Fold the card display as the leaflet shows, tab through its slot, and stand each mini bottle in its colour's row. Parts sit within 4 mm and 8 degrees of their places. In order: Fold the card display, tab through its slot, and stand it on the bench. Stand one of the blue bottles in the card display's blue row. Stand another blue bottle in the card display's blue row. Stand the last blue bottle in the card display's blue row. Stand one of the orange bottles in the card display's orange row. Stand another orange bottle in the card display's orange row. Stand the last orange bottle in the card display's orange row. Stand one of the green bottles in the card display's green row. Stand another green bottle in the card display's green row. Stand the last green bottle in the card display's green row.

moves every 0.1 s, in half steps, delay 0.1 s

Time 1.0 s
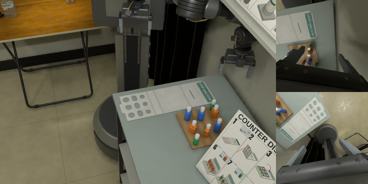C546 R499699536500600500401500510110e437614535 L608731503500600500599500490110e550643502

hold
E510495
E535484
E566470
E590459
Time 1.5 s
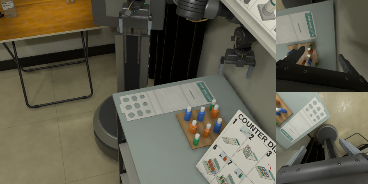C546 R499699536500600500401500510110e437614535 L608731503500600500599500490110e550643502

E594457
E576465
hold
hold
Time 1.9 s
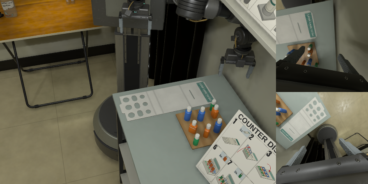C546 R499699536500600500401500510110e437614535 L608731503500600500599500490110e550643502

hold
hold
hold
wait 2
B500500498
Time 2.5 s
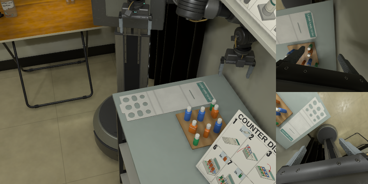C546 R499699536500600500401500510110e437614535 L608731503500600500599500490110e550643502

B499500491
B498500480
L497498499 B497500467
R496500501 B496500456
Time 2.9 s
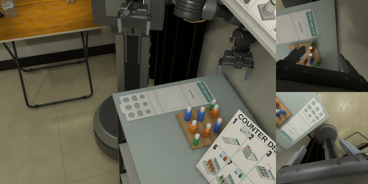C546 R496699536500600500401500515110e433614538 L603731498500600500599500485110e544643500

L494498499 B495500446
B494500438
L497500500 B493500431
B493500425
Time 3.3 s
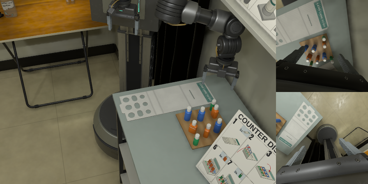C546 R482699539500600500405500532110e421614552 L581731483500600500595500468110e524643496

B493501421
R497498503 B492501418
B492501416
L499498502 B492501417
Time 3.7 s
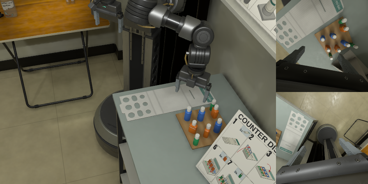C546 R465699547500600500415500553110e409614574 L548731469500600500585500447110e496643495

B493501421
B493501426
B493501431
B494500439
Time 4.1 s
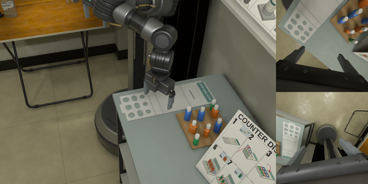C546 R452699558500600500429500571110e403614596 L516731464500600500571500430110e470643500

L502500501 B495500447
R502500499 B496500457
L504500499 B497500467
B498500479
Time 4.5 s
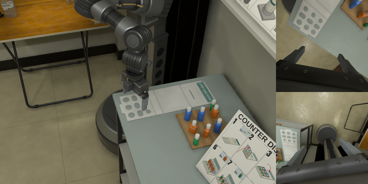C546 R445699566500600500439500579110e402614610 L496731464500600500561500421110e456643506

B499500491
R502500498 L504502499
hold
hold
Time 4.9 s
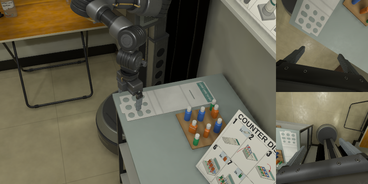C546 R445699566500600500440500580110e402614611 L495731464500600500560500420110e455643507

hold
hold
R499526484495526483460 L502520500498498500480e500502498
R498550465490552466460 L506542501496498499500e501506494
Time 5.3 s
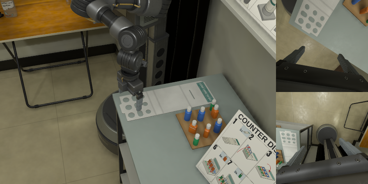C546 R445700565503600499445503583106e399616611 L495732464500600499560499420110e455644506

R491564456492568454460 L504552503496498497500e497516493
R489560456496568453460 L501546506496500497500e489528496
R495558461500568453462 L502542511496500497500e484536499
R500554465504566452500 L504538513e486532500
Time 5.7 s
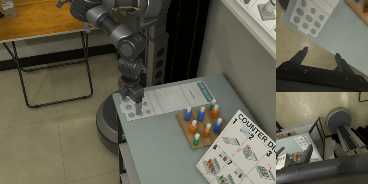C546 R444713556532594487493516598049e379638611 L495742465502600497561496421090e453649505

R501554468510566451500 L506536515498502500500
R498552467514564452500 L501534516498504500500
R496552467517562450500 L499530516498506498500
R495550469519560448500 L499528520498506498500
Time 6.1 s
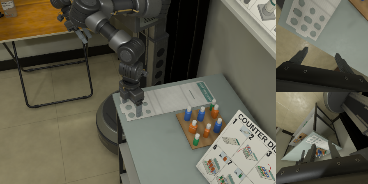C546 R444724550554581475541501591039e367663615 L496749468502600496559495419090e451654505

R497548471521558447500 L500526524498508500500
R499546473523556447500 L500524524500508500500
R499546473525554448500 L500522526500508500500
R499550473528552444500 L497520528502510500500
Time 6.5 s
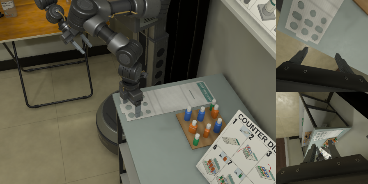C546 R443734544569562463567466566039e362688623 L496755473502600495554494416090e449659507

R495548473528548442500 L497518532502512500500
R494548475529548440500 L496518534502512500500
R496546477529544440500 L496514536502512500500
R496546479529542438500 L496512538502514500500
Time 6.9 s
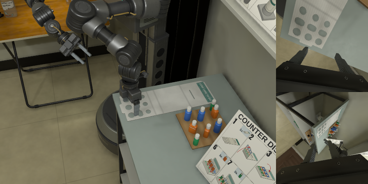C546 R442743538576541449561427532039e364712632 L495758480502600496547496412090e447662509

R496548479527540436500 L495512542502516500500
R496548479526538431500 L494510546504518501500
R493548481524532431500 L492506547504518501500
R493548481522528433500 L492504547504518501500
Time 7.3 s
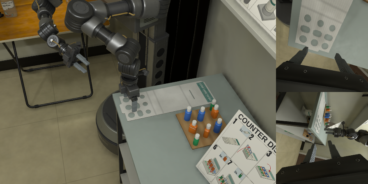C546 R441753534574516435524403503039e374735641 L494760489501600498536497407090e444663512

R496538487515520446500 L493504539504514501500
R499526492510514463500 L495502528504510503500
R499510494503506480500 L498500514502506502500
R501504496501502492500
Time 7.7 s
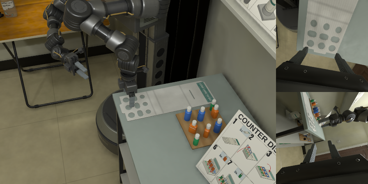C546 R440759532570501428495400494039e383746645 L493761495500600500528500404090e443664514

R498502498500502498500
L500500500
R500500502500500500500 L500500502
hold
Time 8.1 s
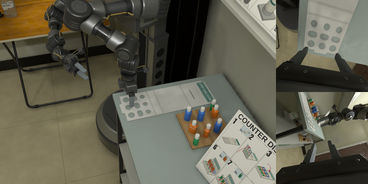C546 R440759532569500428493400494039e383747645 L493761495500600500528500404090e443664514

hold
R500500500525500474500 L500528498e499520494
R500500500550500448500 L499556496500502498500
R500500500562500436500e514514502 L498568498
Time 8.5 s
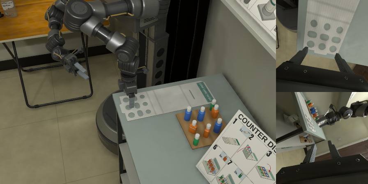C546 R440759532569500428476406477039e385748645 L493766495500600500528500404090e442668514

R500500498564500436500 L498562500
R502500500564500434500 L500546500
R502500500565500432500 L498530502
R502500502562500434500 L490514500
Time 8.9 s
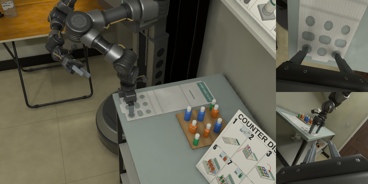C546 R440760532569500428440444443039e388751646 L492776494501600500527500404090e442678514

R500498500562500434500 L478506500
R500500500564500434500 L451502500500502500500
R498500500564500434500 L425502499
R496502499564500434500 L413502499500502500500
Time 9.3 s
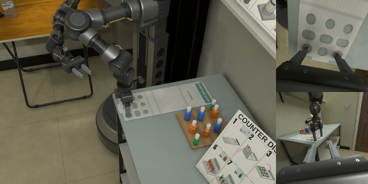C546 R441759532569500428428506431039e393754646 L484777495501600500526500404090e438678522

R496500499562500434500 L411502499500504502500
R500500498562500434500 L415502498
R502498498564500434500 L419502496500502502500e487470540
R500500500564500434500 L438500497500502500500e497456516
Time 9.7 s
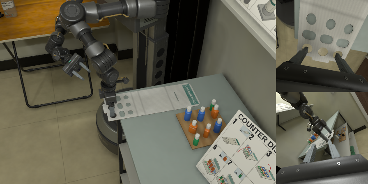C546 R440760532569500428445565448039e398757645 L467777494500600500524500403090e433675533

R500498500562500434500 L457492501e501456506
R502500500562500434500 L484466501e503452505
R500500500560500437500 L502438500e508440503
R500498500549500450500 L506420499e511426506
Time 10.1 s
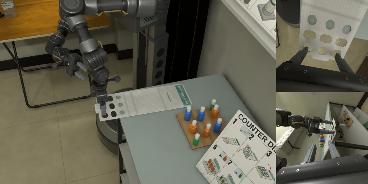C546 R440759532569500428484598485039e402760644 L462771494500600500524500403090e434664534

R500500500532500465500 L504420501e515422509
R502500500517500483500 L500436500e515434507
L500460500e511454504
L500480500e511470498
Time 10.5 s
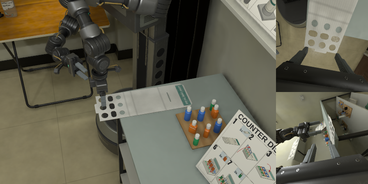C546 R440759532569500428500600500039e404760643 L462758494500600500524500403090e437651536

L500492500e509480495
hold
hold
hold
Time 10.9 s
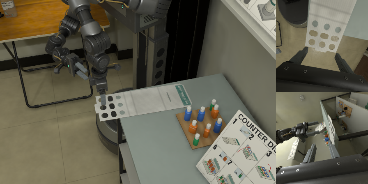C546 R440759532569500428500600500039e404761643 L462757494500600500524500403090e438648535

L500536498500502500500
L503570496500502502500
L502588498
L500580498
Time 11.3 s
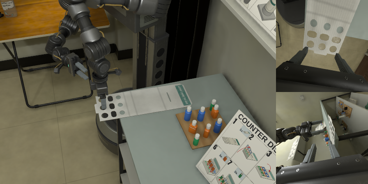C546 R440759532569500428500600500039e404761643 L462768494500600500523500403090e436658531

L500558500
L500534502
L492514501498502500500
L480506499
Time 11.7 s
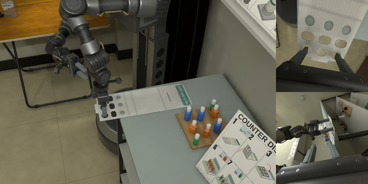C546 R440759532569500428500600500039e404761643 L462777494500600500523500403090e435665530

L460500497500504500500
L443500498500506500500e495492519
L445498499
L464494500
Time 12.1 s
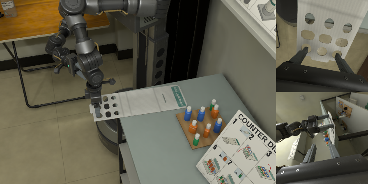C546 R440759532569500428500600500039e404760643 L452777493500600500519500402090e434664534

L488466500500502500500
L502436500e508444510
L506418499e517420505
L504418501e524412502
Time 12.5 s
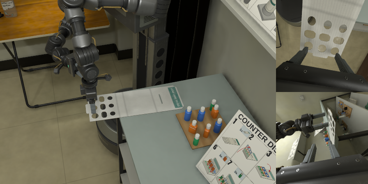C546 R440759532569500428500600500039e404760643 L451766493500600500519500402090e435655536

L502436500e522430502
L500458500e518450499
L500480500e515470493
Le512478492
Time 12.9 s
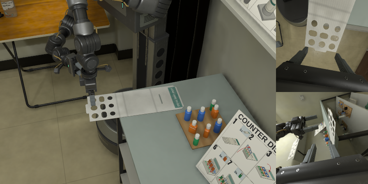C546 R440759532569500428500600500039e404760643 L451756493500600500518500402090e439643536

hold
hold
hold
R504534474500502500500 L528476489500500500460
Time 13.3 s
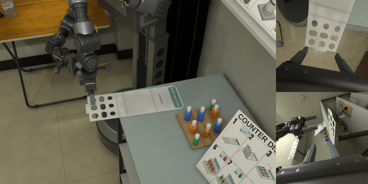C546 R440759532569500428500600500039e404760643 L451756493500600500518500402090e440642535

R510566445500504500500 L557454475500500500460
R518580428500506500500 L573442468500500502460
R525572425500506500500 L573444468502500500460
R537550425 L570444469
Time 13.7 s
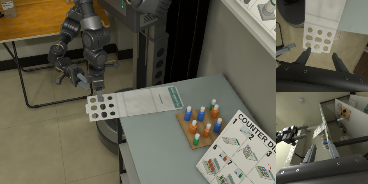C546 R443773519567499426500600500039e408758631 L464746488499600500518500402056e446633530

R549524427502502500480 L568442471
R554508432502502500500 L570444471
R550502444502502500462 L570446471e549452474
R532500467 L555458477
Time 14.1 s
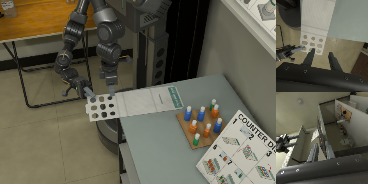C546 R453777505566500425501600500008e416753616 L478734482500600500518500402045e455624524

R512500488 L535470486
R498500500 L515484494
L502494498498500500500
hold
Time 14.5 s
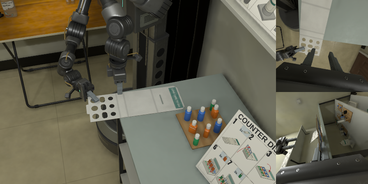C546 R455777504566500425501600500002e417752614 L483730480500600500518500402045e459621522

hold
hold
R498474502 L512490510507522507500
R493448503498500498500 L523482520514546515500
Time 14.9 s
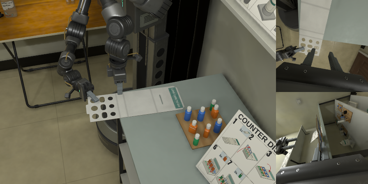C546 R455775504566500425501600500002e417753615 L483730480498600501513502401045e460620521

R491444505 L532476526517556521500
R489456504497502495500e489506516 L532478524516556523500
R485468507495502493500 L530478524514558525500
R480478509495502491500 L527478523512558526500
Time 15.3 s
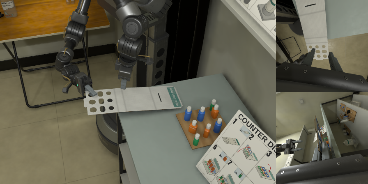C546 R452765505565497424503600499002e415754618 L490725485486598516472511405045e473614513

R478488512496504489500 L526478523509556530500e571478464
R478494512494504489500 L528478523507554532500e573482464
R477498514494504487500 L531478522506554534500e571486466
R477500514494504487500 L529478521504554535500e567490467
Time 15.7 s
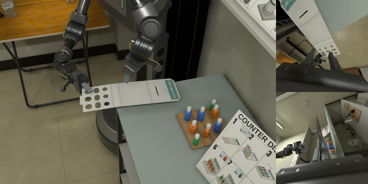C546 R448764507563489423511599495002e414756621 L496721490474592529436506423045e487611506

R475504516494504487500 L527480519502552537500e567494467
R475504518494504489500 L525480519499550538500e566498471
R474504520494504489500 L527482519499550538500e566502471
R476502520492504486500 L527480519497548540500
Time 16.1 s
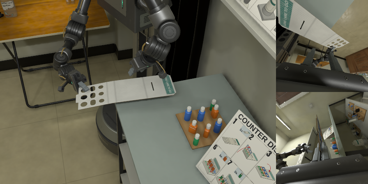C546 R443765511559481422519598491002e414758625 L501717493463583541414486451045e501610500

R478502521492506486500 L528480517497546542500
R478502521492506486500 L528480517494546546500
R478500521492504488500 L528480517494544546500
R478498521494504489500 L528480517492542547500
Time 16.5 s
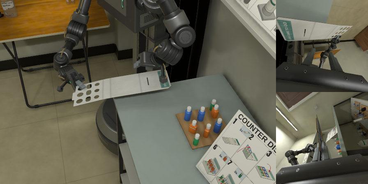C546 R438765515554471421527595484002e415759628 L507713497453572552412457481045e514612495

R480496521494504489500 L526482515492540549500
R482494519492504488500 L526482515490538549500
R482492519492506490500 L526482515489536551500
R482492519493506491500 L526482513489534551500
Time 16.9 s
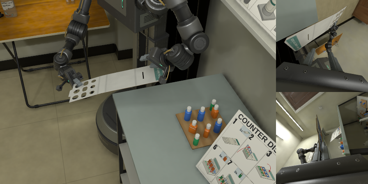C546 R434764519549464421534592479002e416761631 L512709500446558561431428507045e527615490

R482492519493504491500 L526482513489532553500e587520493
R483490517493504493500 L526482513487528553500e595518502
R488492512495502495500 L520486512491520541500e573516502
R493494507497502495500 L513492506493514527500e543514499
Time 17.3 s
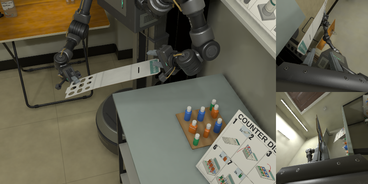C546 R431762522545458421537589474002e417763634 L517705502441543568463411524045e543619490

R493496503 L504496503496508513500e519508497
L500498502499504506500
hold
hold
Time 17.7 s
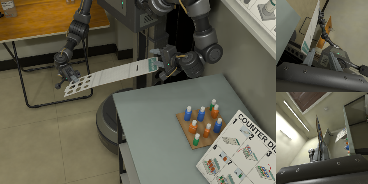C546 R430762523544457421539588473002e417763634 L518705502441541570469409527045e546621489

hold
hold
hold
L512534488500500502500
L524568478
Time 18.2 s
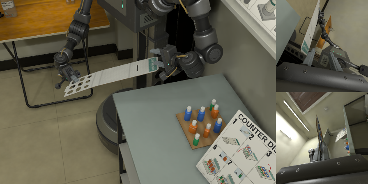C546 R430762523544457421539588473002e417763634 L518705502441541570469409527045e546622488

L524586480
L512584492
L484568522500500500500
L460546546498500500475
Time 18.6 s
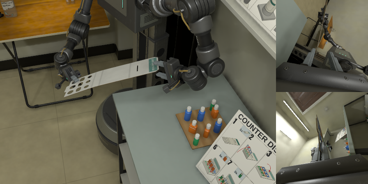C546 R431762522544457421538589474002e417763634 L522722499440539570471408527045e546636480

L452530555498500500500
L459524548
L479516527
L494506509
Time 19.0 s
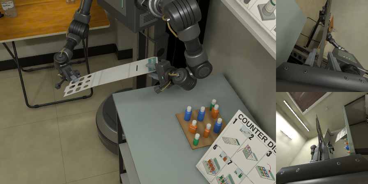C546 R430762523544457421539588473002e417763634 L513729509440540570471408527024e536638476

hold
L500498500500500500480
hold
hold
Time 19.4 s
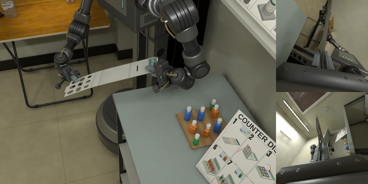C546 R430762523544457421538588473002e417763634 L513729510440540570471408527002e536638476

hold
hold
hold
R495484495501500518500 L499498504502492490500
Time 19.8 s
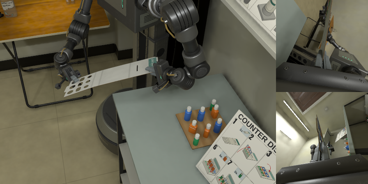C546 R430762522544457421538588474002e417763634 L513729510440540570471408527001e536638476

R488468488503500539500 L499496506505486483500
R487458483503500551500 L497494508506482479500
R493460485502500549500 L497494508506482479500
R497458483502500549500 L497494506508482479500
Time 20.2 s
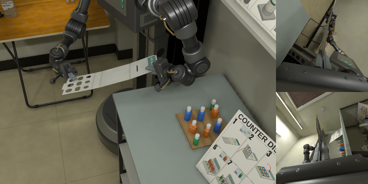C546 R428756520553472420514596476002e409760635 L513728511438545564458412521001e533634478

R499458482501498551500 L495496503507484481500
R504456478499498551500 L498502502508484487500
R508456477497496550500 L500506502507486495500
R514454478498494548500 L504508503506488499500
